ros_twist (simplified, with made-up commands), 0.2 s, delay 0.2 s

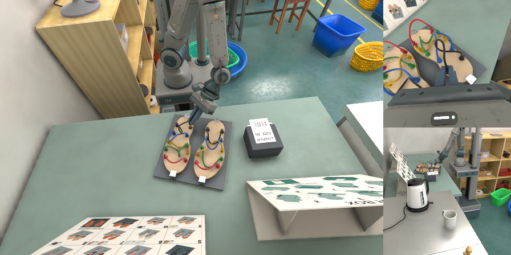R 402 53 873, 39 -59 -71, -84 -54 -1, 8. Camera 884 64 1516, -57 -2 -82, 8 99 -8

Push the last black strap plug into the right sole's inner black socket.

twist: {linear: {x: 0.000, y: -0.004, z: -0.025}, angular: {x: -0.02, y: -0.04, z: -0.01}}
gripper: {position: 0.000}
